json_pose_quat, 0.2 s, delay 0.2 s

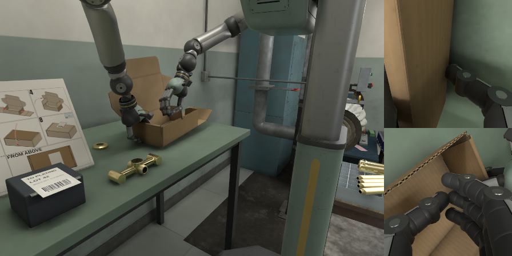R 434 52 129, -2 59 -81, 41 74 53, 0, tips 0 -7 144, 23 3 146, 0 7 147, -23 2 146. L 497 147 27, -1 -34 -94, -2 94 -34, 5, tips 0 5 142, 23 -18 146, 0 -18 146, -23 -18 146. Base. Camera -155 792 336, 52 -81 -28, -84 -55 2
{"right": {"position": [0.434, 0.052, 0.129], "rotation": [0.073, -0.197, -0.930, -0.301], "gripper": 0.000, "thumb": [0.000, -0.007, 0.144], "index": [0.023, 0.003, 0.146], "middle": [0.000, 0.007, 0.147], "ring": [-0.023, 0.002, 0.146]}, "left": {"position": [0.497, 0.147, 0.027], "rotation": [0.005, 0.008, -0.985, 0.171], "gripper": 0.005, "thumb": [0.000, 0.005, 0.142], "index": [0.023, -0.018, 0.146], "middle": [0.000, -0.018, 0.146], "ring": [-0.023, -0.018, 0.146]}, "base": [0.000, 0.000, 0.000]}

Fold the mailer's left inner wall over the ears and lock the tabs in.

{"right": {"position": [0.434, 0.055, 0.128], "rotation": [0.070, -0.197, -0.931, -0.299], "thumb": [0.000, -0.005, 0.143], "middle": [0.000, 0.003, 0.146], "ring": [-0.023, 0.003, 0.146]}, "left": {"position": [0.497, 0.149, 0.026], "rotation": [0.004, 0.008, -0.984, 0.175], "gripper": 0.000, "thumb": [0.000, -0.001, 0.140], "index": [0.023, -0.014, 0.145], "middle": [0.000, -0.015, 0.146], "ring": [-0.023, -0.014, 0.145]}}
